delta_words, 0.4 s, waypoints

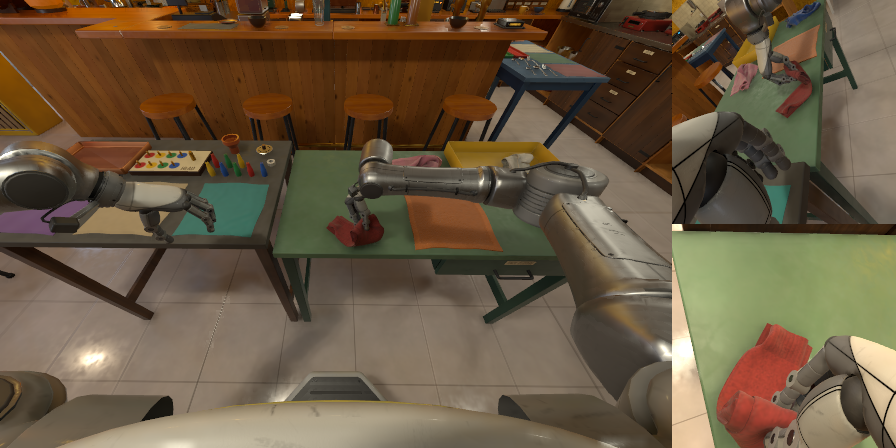R 86 545 450, 30 88 -38, -54 48 69, 6, tips 16 37 135, 26 58 136, 6 60 136, -12 53 131. L -341 412 318, -1 100 0, -86 -1 -50, 71, tips 12 -8 134, 25 -94 136, 6 -95 135, -12 -95 131. Base. Head 0 50. Camera 1414, 0 77 64, 100 0 0

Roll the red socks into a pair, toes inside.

R left 12 down 14 away 19 tipnear 12 ccw 5 tipright 10 close 6t503522492i496487495m500493497r500499500 L right 0 tipaway 0 open 1t500500500i500500500m500500500r500500500 B500500500
